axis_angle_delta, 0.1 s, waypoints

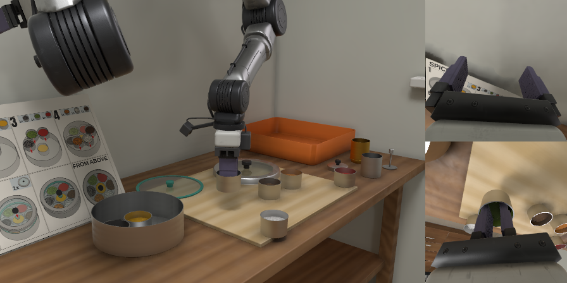R -36 -206 108, 0 0 -100, 52 -85 0, 17. L 281 79 441, 95 14 -27, 18 -98 12, 94. Base. Camera -601 572 429, 60 -76 -25, -79 -62 0

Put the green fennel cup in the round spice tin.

right position: 2.3 3.6 1.8; rotation: 0.98 -0.15 -0.12 0.7; gripper: 1.9
left position: 0.0 0.0 0.0; rotation: 0.99 0.11 -0.07 0.2
base: 0.0 0.0 0.0
